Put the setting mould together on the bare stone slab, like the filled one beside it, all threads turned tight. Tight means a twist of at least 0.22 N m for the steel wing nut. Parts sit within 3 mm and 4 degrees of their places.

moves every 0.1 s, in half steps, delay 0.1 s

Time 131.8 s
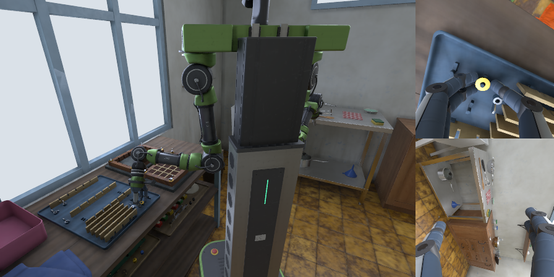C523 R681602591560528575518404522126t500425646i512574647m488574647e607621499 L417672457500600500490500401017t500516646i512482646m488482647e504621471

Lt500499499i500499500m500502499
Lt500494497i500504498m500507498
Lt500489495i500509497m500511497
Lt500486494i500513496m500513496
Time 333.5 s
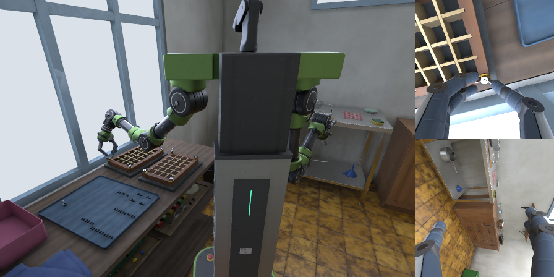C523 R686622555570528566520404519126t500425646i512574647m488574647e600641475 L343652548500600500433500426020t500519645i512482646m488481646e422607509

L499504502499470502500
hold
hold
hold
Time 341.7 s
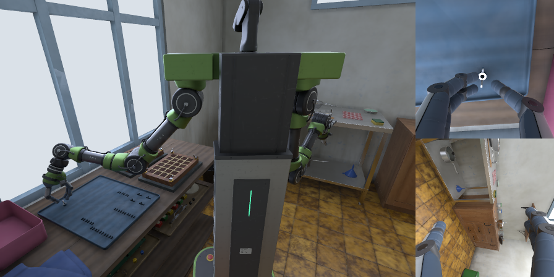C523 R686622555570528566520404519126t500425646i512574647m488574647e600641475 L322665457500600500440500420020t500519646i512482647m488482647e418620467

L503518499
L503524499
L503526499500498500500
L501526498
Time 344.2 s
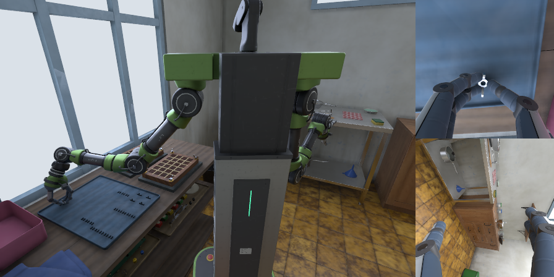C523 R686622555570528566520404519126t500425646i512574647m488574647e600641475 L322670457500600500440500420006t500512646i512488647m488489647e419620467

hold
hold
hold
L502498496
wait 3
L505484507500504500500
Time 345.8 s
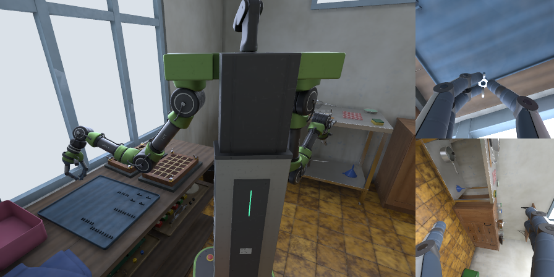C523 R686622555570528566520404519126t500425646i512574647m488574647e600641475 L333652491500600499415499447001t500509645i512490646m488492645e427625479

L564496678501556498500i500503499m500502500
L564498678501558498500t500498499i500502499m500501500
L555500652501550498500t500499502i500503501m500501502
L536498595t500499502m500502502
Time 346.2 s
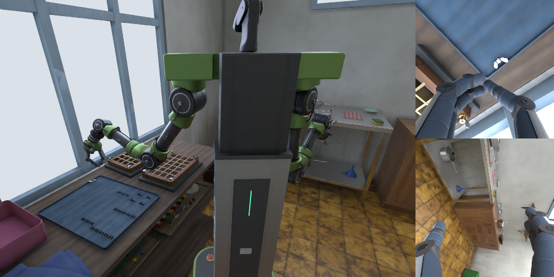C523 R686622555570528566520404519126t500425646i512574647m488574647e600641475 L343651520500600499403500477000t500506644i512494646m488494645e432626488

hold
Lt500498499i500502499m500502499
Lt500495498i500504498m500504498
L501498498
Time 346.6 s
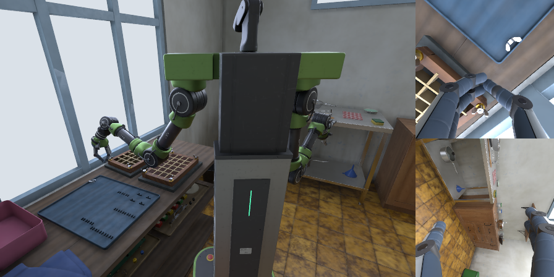C523 R686622555570528566520404519126t500425646i512574647m488574647e600641475 L345651526501600499401500483000t500505645i512495646m488495646e433625490

Lt500497499i500503499m500503499
L502500496
L499504488501498498500m500502499
L495512473502492492500t500498499i500502499m500501499
L488526447503486486500t500506500i500494500m500494500
L483538427506480478500t500517501i500483501m500484501
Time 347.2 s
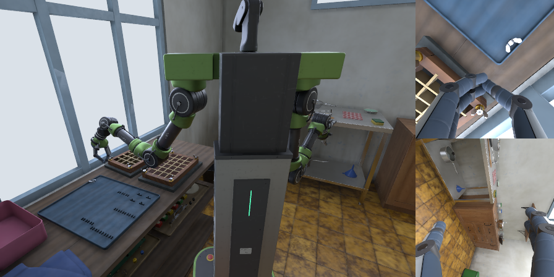C523 R686622555570528566520404519126t500425646i512574647m488574647e600641475 L345653524503600500402503481000t500505645i512496646m488495646e432625489

L480546414508476475500t500519500i500480500m500483500
L481544417509476478500t500518500i500482500m500482500
L485534435506482483500t500511500
L493524456505488489500
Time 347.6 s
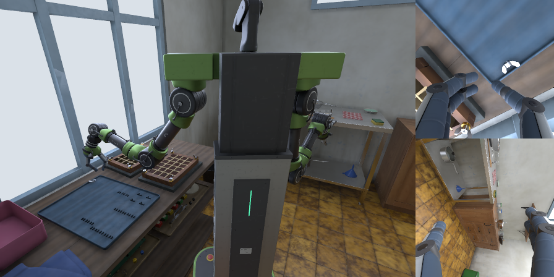C523 R686622555570528566520404519126t500425646i512574647m488574647e600641475 L341660511516599505407517469030t500524645i512477646m488478646e427624483

hold
hold
hold
L501506498
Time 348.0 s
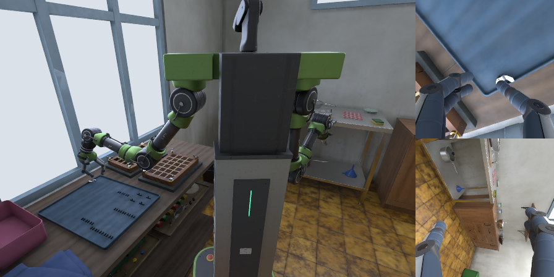C523 R686622555570528566520404519126t500425646i512574647m488574647e600641475 L341663507519598508408521465038t500528646i512473646m488473646e426623482

L501516498
L501524498498500499500
L503524499
L503520499
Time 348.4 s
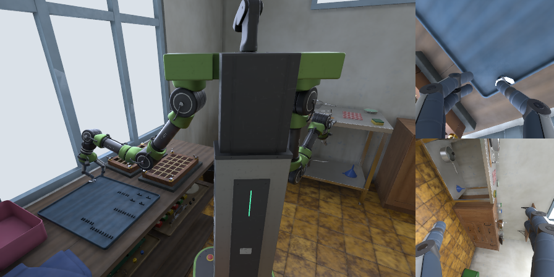C523 R686622555570528566520404519126t500425646i512574647m488574647e600641475 L341665507519598507408521465038t500528646i512473646m488473646e426624482

L503514499
hold
hold
L506506496
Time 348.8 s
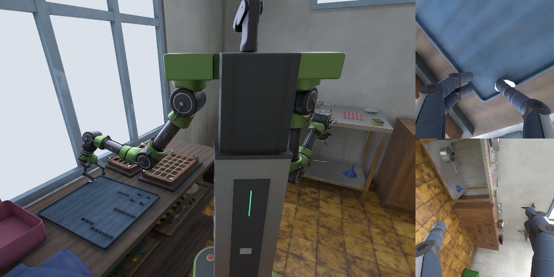C523 R686622555570528566520404519126t500425646i512574647m488574647e600641475 L341667507519598507408520465037t500527645i512473646m488473646e427624482

L510506494
L515506492t500502500
L516508490
L516512490
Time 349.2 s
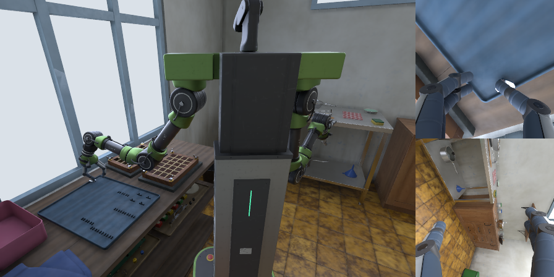C523 R686622555570528566520404519126t500425646i512574647m488574647e600641475 L342667506519598507408520465036t500526645i512473646m488473646e428625481

L513512491t500504501
L511512492
L511514492t500506502
L507512495
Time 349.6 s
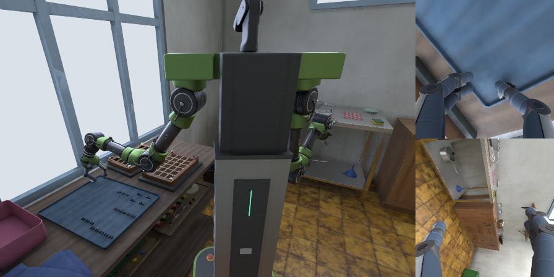C523 R686622555570528566520404519126t500425646i512574647m488574647e600641475 L344669505519598507408520465035t500525644i512473646m488473646e430627480

L504510495t500507502
L506506496t500503500
L510502494t500499500
L513498491
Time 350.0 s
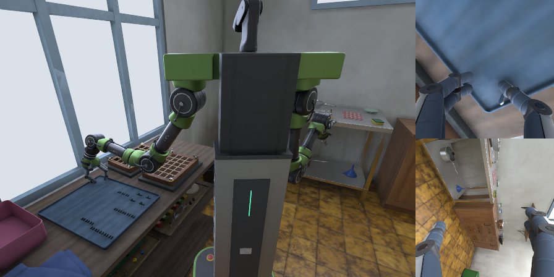C523 R686622555570528566520404519126t500425646i512574647m488574647e600641475 L345671505519598507409520465041t500531646i512473646m488473646e431627480

L513498491
Lt500498499
L504498495
hold
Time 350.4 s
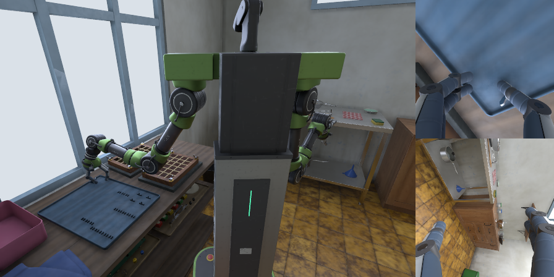C523 R686622555570528566520404519126t500425646i512574647m488574647e600641475 L347671504519598507409521465038t500528645i512473646m488473646e433628479

hold
L503486499
L503476499
L501468498
L501468498
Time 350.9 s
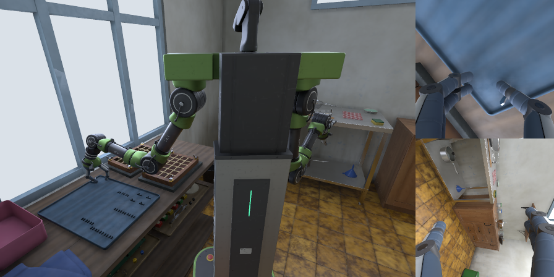C523 R686622555570528566520404519126t500425646i512574647m488574647e600641475 L347668504519598507409521465038t500528645i512473646m488473646e432628479

L501476498
hold
hold
hold
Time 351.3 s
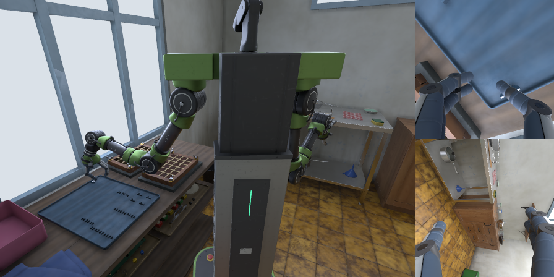C523 R686622555570528566520404519126t500425646i512574647m488574647e600641475 L347665504519598507409521465038t500528645i512473646m488473646e432628480

hold
L487494503501512503500
L474490507500522504500
L466488510499528506500
L469492509499526506500
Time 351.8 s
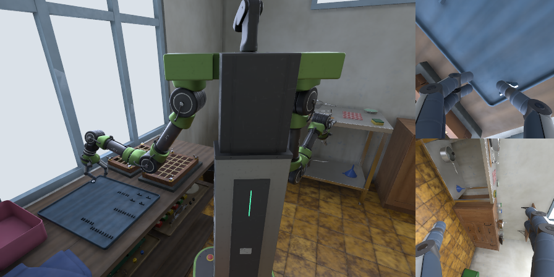C523 R686622555570528566520404519126t500425646i512574647m488574647e600641475 L344664504519598505406519472038t500528645i512473646m488473646e430626480

L479494506500518504500
hold
L498498499
hold
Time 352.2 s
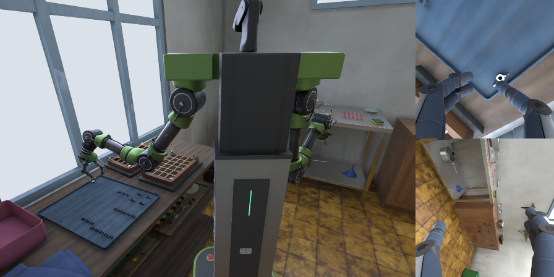C523 R686622555570528566520404519126t500425646i512574647m488574647e600641475 L341664505517599503403517481038t500528645i512473646m488473646e428625481

hold
L501506498
L501516498
L503522499
L503524499
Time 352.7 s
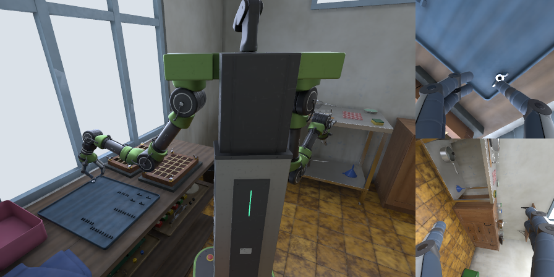C523 R686622555570528566520404519126t500425646i512574647m488574647e600641475 L340665505517599503403517481038t500528645i512473646m488473646e429625481

L503520499
L501516498
hold
hold
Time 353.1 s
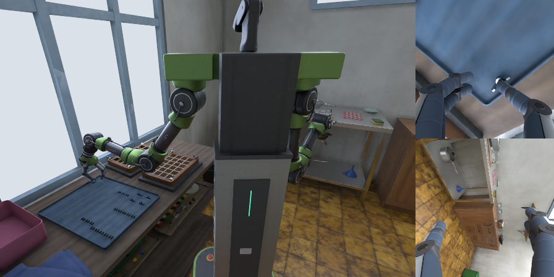C523 R686622555570528566520404519126t500425646i512574647m488574647e600641475 L341669506517599503403517481037t500528645i512473646m488473646e429626480

L504500500500492500500
L506500501500482500500t500501501
L509500500500470500500
L509500500500464500500
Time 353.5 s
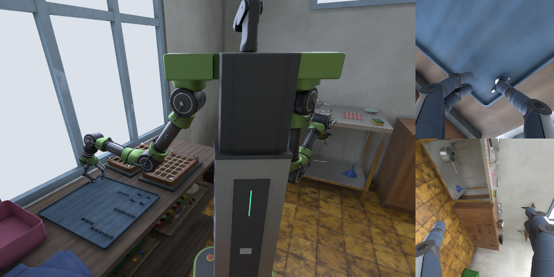C523 R686622555570528566520404519126t500425646i512574647m488574647e600641475 L341669506516599504404517476037t500528645i512473646m488473646e429626481

L511502501500458500500
L511502501501456498500
L511502501501456498500
L509502500501456498500
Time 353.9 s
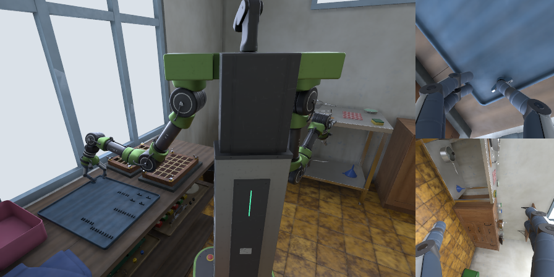C523 R686622555570528566520404519126t500425646i512574647m488574647e600641475 L342669506515599508413517454038t500528645i512473646m488473646e430626482

L509502500500460500500
L507502499500464500500
L505502498501474498500
hold
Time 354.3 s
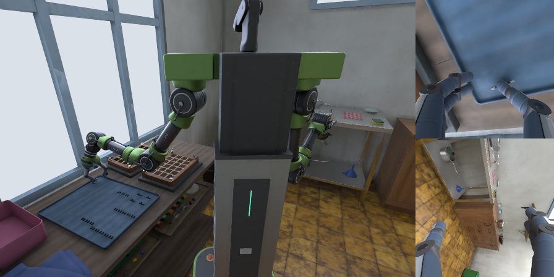C523 R686622555570528566520404519126t500425646i512574647m488574647e600641475 L343669506512599511425516436038t500528646i512473646m488473646e430626482

L503492499
L503484499
L503476499
L501474498499502502500t500495500i500504500m500504500
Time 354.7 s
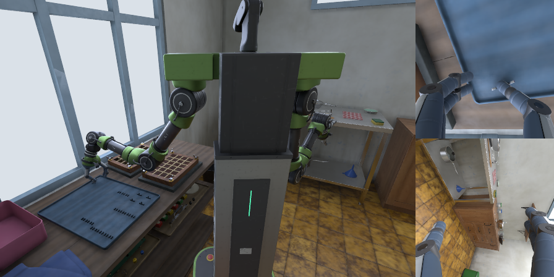C523 R686622555570528566520404519126t500425646i512574647m488574647e600641475 L344668507513598512428517433038t500528646i512473646m488473646e429625482

L496480494498514504500
L493488492496528507500t500494499i500505500m500504500
L489496490496540509500t500494500i500504500m500504500
L489498490495544511500i500504500m500504500
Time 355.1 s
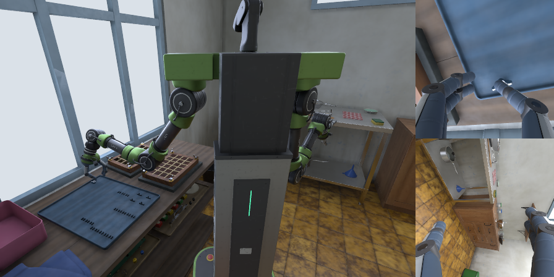C523 R686622555570528566520404519126t500425646i512574647m488574647e600641475 L343665506511599510421515440029t500523645i512477646m488477646e430626482

L490498488495544511500i500504500m500504500
L490498488496544513500t500498499i500501500m500501500
L488498488496544513500t500495498i500504499m500503499
L490498488496544512500t500498499i500501500m500501500
